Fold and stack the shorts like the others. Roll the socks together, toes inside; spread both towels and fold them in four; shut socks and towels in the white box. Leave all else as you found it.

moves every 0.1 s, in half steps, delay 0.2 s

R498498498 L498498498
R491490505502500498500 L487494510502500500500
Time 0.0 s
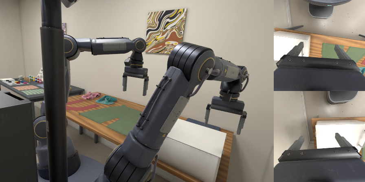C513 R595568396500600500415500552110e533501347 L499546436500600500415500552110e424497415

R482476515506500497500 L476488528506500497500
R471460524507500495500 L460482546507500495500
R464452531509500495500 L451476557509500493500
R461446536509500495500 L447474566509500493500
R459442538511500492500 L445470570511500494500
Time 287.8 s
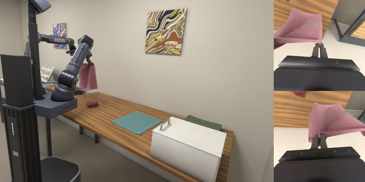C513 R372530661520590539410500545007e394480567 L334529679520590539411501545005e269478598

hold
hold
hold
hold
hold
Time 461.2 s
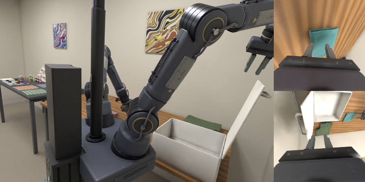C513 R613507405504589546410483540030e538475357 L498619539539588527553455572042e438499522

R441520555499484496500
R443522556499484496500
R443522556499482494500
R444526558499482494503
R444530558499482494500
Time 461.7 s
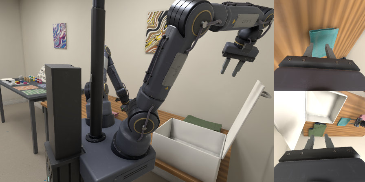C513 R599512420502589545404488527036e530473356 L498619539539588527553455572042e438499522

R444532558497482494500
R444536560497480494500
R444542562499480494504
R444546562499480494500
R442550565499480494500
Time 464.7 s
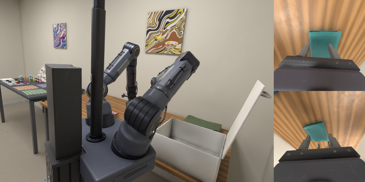C513 R529598514490595531429515431063e557507432 L501619542514598512558482579064e490492497

R487550524499488496500
R487550522501488496500
R491546519501490496503
R490544518499490496500
R494538515499492496500
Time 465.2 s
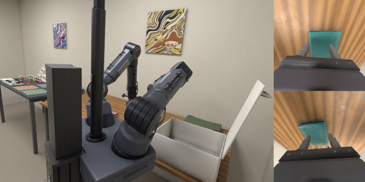C513 R525612522490595529437517424063e554518441 L501618542513598512559482579067e490492497

R497524508500494498500
hold
hold
hold
hold
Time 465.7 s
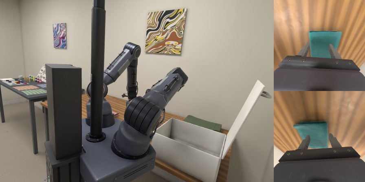C513 R525619525491596528442517421066e553523445 L501618542513598512559482579067e490492497

hold
hold
hold
L501498496
R501498496
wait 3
R498506498 L499506496498498500500
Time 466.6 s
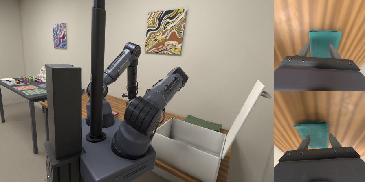C513 R525618525491596528442517421066e553523444 L501618542513598512559482579067e490492496

R497514496498498498500 L497516494498498502500
R499524496494498499500 L497524494498496502500
R499528496494498499500 L497526494498496502500
R499530496494496499500 L499528494496496503500
R500530498494496497500 L497530492497496505500
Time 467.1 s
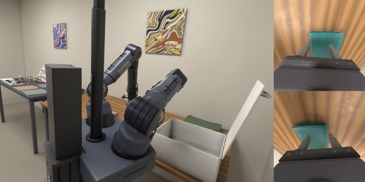C513 R525623524491597524443515420066e552526446 L501623541511599511557485581067e493495499

R499532496494496497500 L497532492499496504500
R499528496494498497500 L497528492498496502500
R499524496494498499500 L497524494498496502500
R499520496496498499500 L497518496498498502500
L499512496
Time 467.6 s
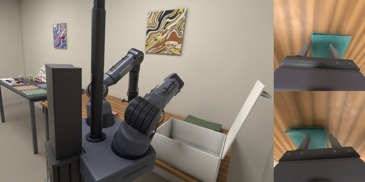C513 R525631524492598518445511417066e550533450 L500631540508599509554488583067e497501502

R500504498
hold
hold
R500504498 L499504496
R500508498 L499508496
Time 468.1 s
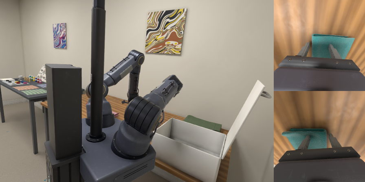C513 R525633524492598517446511417066e550534450 L500633540507599508554489583067e497503502

R499508496 L500508498
hold
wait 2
R500502498 L500502498
R500504498 L500504498
R500504498
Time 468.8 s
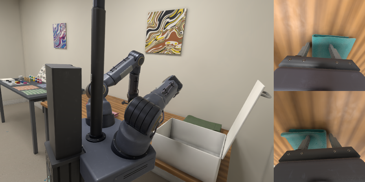C513 R525634524493598518446511417066e549535451 L500634540508599508554489583066e497504504

hold
hold
L500504498
L500506498
hold
hold
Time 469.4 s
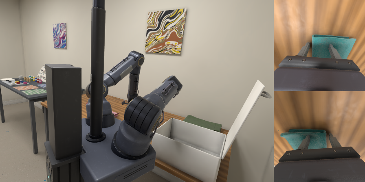C513 R525635524493598518446511417066e549535451 L500635540508599508554489583066e497505504

R500502498498500500495 L497504496498500500495
R500504498
L500502498
R499504496500500500495 L497502496498500502495
hold
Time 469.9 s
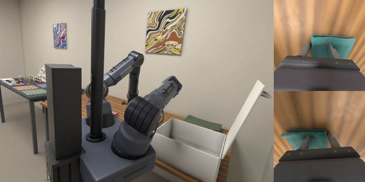C513 R525635525493598517446511417061e549536451 L500635540508599508554489583062e497504505

R499502494498500500496 L497504494498500502495
hold
R497504494498500502497
hold
hold
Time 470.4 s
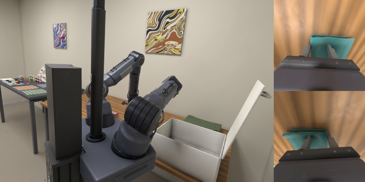C513 R525635525493598518446511417052e549535451 L501635540507599509554489583053e498505504

R497504494498500500500 L497504494498500500500
R499504494498500500495 L497504494498500500495
hold
hold
L497504494498500502496
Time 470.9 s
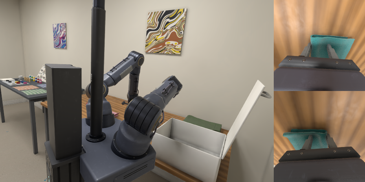C513 R525635525493598518446511417048e549535451 L501635540508599509554488583049e497504504

hold
R497504494498500500497
R497504494498500500495 L497504494498500500495
R497504494498500500495
L497504494498498500497
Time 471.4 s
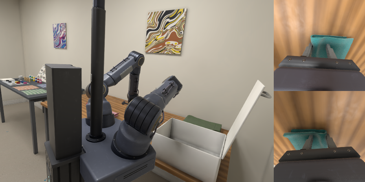C513 R525635525493598518446511417044e549535451 L501635540508599509554488583042e497504504

R499504494498500500497
hold
hold
R499504494498500502495 L497504494498500502495
hold
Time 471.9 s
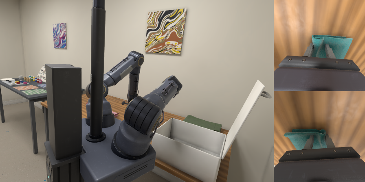C513 R525635525493598518446512417040e549535451 L501635540508599509554488583040e497504504

R497504494498500500497 L497506494498500502496
hold
hold
hold
R499506494498500500495 L495504495498500500495
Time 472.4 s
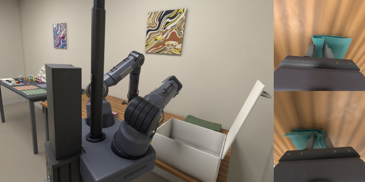C513 R525634525493598518446511417034e549535451 L501635540507599509554488583034e498505504

hold
R499504494498500500496 L495506495498500500495
L497506494
hold
hold
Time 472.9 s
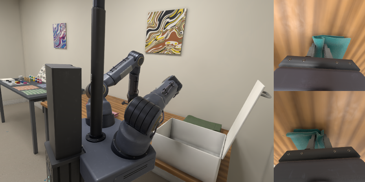C513 R525634525493598518446512417027e549535451 L501635540508599509554488583027e497504505

R499506494498500500495 L495506495496500503495
hold
R499506494498500500495 L495506495498500502495
hold
hold
hold
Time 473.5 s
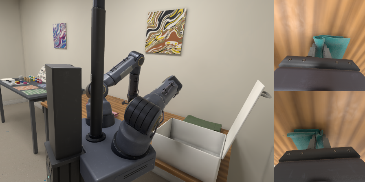C513 R525634525493598518446512417022e549535451 L501635540508599509554488583023e497504504

R499506494498500500495 L497506494498500500495
hold
R499506494498500500495
hold
L495506495498500502495
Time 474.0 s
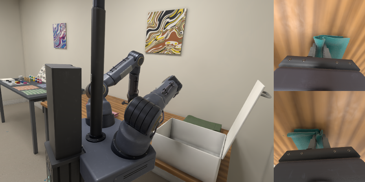C513 R525634525493598518446512417019e549535451 L501635540508599509554488583021e497504504

hold
R499506494498500500495
hold
R499506494498500500505 L495508493498500502495
hold
R499506494498500500505 L495506495496498503505
hold
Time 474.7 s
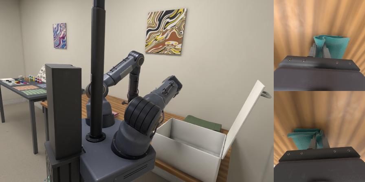C513 R525634525493598518446511416018e549535451 L501635540508599509554488583020e497504504

R499506494498500500505 L497508494498500500505
hold
hold
hold
R502496498 L497494496
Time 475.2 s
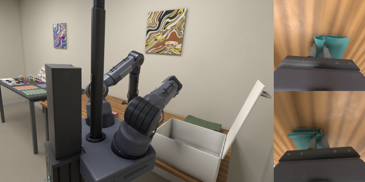C513 R525634525493598518446511416017e549535451 L501635540508599509554488583019e497504504

R504484499500500500500 L500482500
R505472503502500498505 L503470504500500500505
R507462507502500498505 L503462508502500500505e497478480
R505456507502500498500 L503454508504500499500
R505452507502500500505 L503452508504500499505
R505450505504500497500 L505450505504500497505
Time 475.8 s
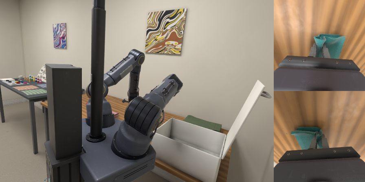C513 R526628526493598518446512416015e549531450 L501628542508599509554488583017e497500499

R505446503504502497505e505476489 L505446503
R502444502 L502446502502500500505
R504444499502500500505 L502446502502500500500
R504444499 L502444502504500497500
R504446499502500498500 L502444500
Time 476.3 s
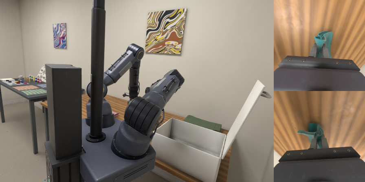C513 R527615528495598521446514417013e550524447 L502615543509599511554486583016e495492490

R504448499 L502446500
R504450497502502498500 L502450500502500500500
R505454495 L504454499
R503458495502500500500 L502458498502500500500
R503462495502500500500 L502462498502500500500
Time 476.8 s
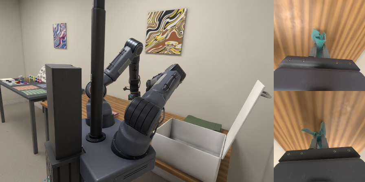C513 R528602528496597522446516418013e550517444 L503602544511599513554483583016e492486482

R503468495 L502468498
R501480496 L500480498e493492493
Le496496503
hold
R502500498
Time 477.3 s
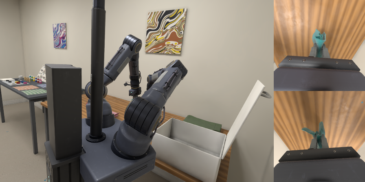C513 R528594528496597523446517418013e550514442 L504594544511598513554483582016e490483478

hold
hold
hold
hold
hold
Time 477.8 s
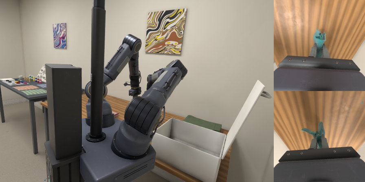C513 R528594528496597523446517418013e550514442 L504595544511598513554483582016e490483479

hold
hold
hold
hold
hold
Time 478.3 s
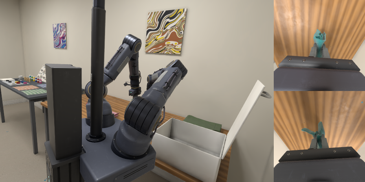C513 R528595528496597523446517418013e550514442 L504595544511598513554483582016e490483479

hold
hold
hold
hold
hold
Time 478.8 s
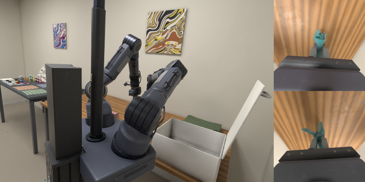C513 R528595528496597523446517418013e550514442 L504595544511598513554483582016e490483479

hold
hold
hold
R505480491 L503480494
R508462487502502498500 L507460489502502500500
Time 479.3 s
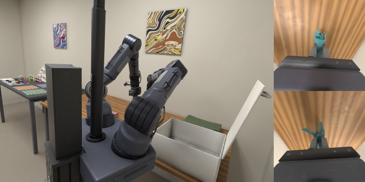C513 R528595528496597523446517418013e550514442 L504595544511598513554483582016e490483479

R512446482 L512446484
R513444480 L512446482
R517442477 L515444480502500500500e501492449
R518444473502502498500 L519442475e504494445
R522448467 L522446469502502500500e500494445
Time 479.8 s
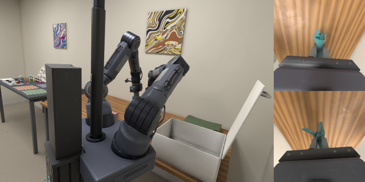C513 R531584525497597524445518418013e551507436 L506584541512598514555482582016e488479469

R523454462 L524454466
R528464458 L527464462502502500500
R532470453502502500500e526478454 L530470455
R535476445e529478446 L535476445502502498500
R540478438502502498500e526474440 L540478438
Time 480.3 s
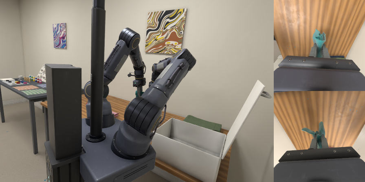C513 R537573516497597524445519419013e555499425 L513573533512598515556481581016e487478455

R545480429 L543480431
R546482423 L546482425502500500505
R549484420502502498500 L548486423504500499500
R551486420 L549488420
R551490420 L549490420502502500500
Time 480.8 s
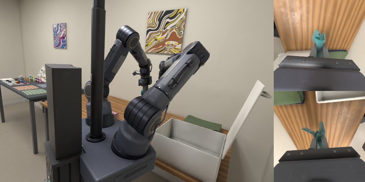C513 R547568499498597526444521420013e561491406 L524567516514598516556479580016e486480438

R552494422 L550494422e495516446
R554496424502500498500 L552498424502500498500
R554498426 L554500426
R555500430 L555500428
R557500429 L555502430
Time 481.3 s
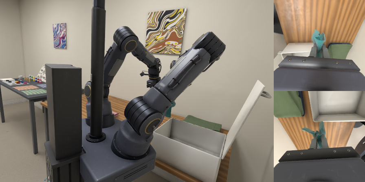C513 R561566479500596528444523421013e562486386 L537566496515597518556477580016e485485424

R555502432502500498500 L553504432502500498500
R553502434e494496442 L553504434
R550502439 L548504439
R549504445 L547506443
R540506452502500498500 L539508450502500498500
